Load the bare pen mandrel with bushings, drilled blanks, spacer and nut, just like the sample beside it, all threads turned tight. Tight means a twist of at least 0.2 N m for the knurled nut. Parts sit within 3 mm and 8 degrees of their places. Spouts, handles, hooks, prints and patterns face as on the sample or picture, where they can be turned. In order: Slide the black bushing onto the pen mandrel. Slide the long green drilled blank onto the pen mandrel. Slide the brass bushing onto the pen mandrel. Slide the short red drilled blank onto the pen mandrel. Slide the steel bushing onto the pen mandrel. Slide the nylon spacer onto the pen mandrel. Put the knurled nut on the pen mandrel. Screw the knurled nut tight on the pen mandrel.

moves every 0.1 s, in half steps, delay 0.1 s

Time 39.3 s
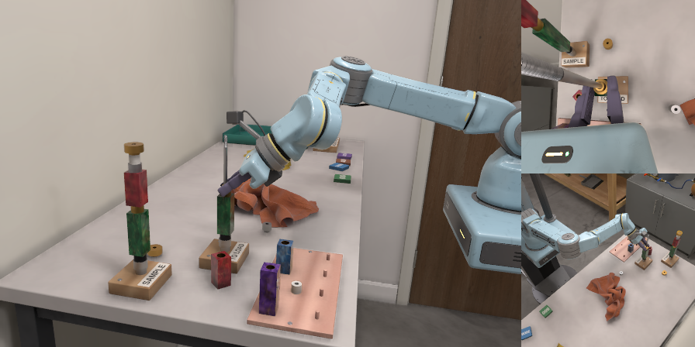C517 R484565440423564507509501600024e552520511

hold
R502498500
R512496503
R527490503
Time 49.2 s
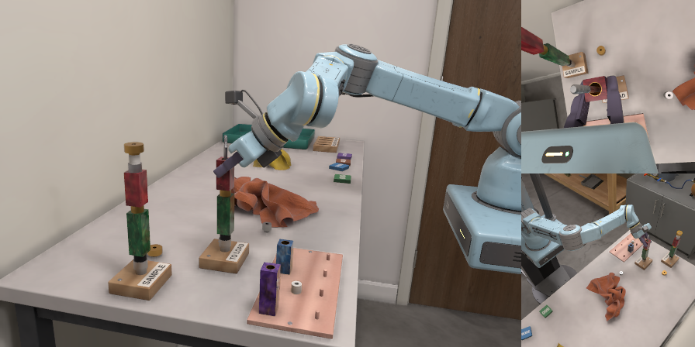C517 R484557441428567519527501596025e552514505

hold
R500502500
R500500502500500500511
hold
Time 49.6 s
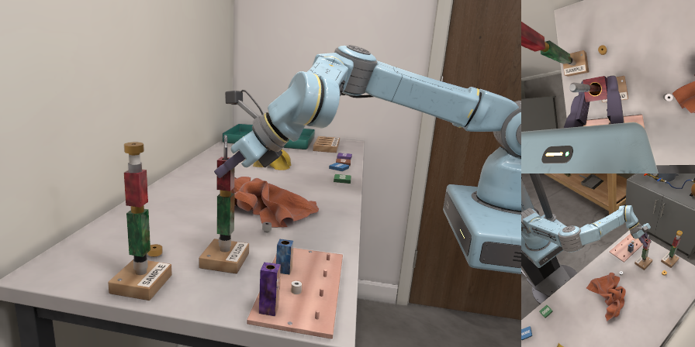C517 R484557441428567518525501597025e553514506

hold
hold
R502500500
R512498501
R524496499e505490507
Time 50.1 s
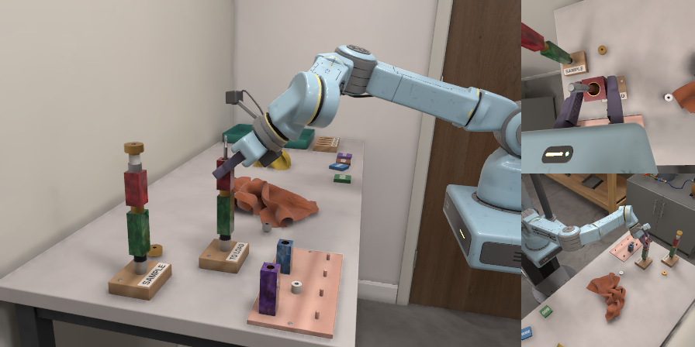C517 R484557441428567518525501597036e553514506

R546494495e507484507
R560498495e509476509
R556510510500496500500e511484525
R542530529500492500500e510508547
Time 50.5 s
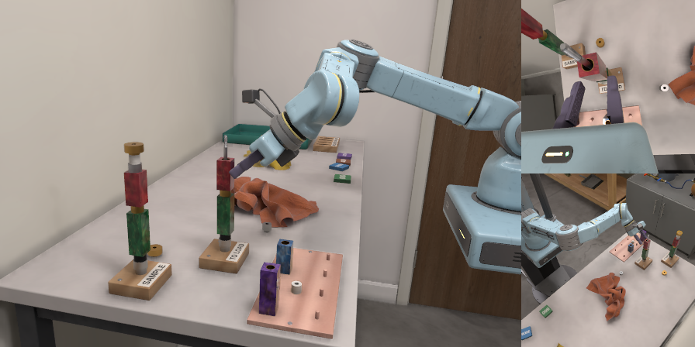C517 R493556440427567518524501597036e554510508

R532550553500488500500e510532567
R528562565500484500497e517544589
R525568572500484500500e521556592
R525568572500484500500e527562593
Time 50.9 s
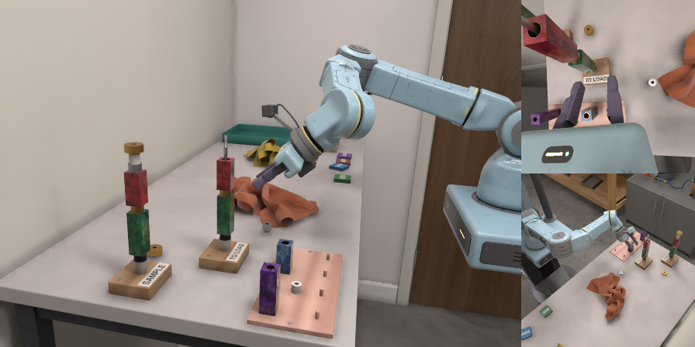C517 R501565450426566511516501599036e557515522

R526568569500484502500e533564593
R526566569500484502500e538568586
R524562566500486500500e544560581
R521552560500490500500e542552566
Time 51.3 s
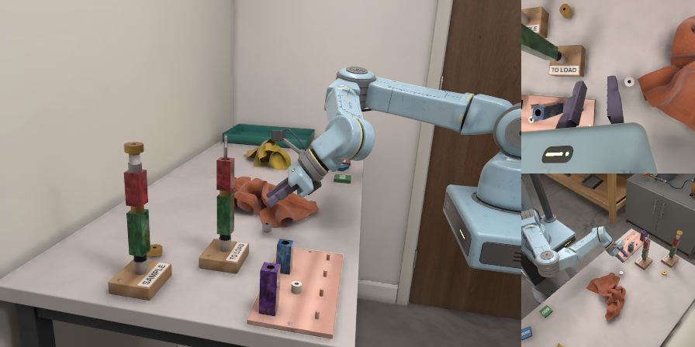C517 R507580465424565502504501600033e564529541

R515536545
R509522527500498500500
R505510511
hold
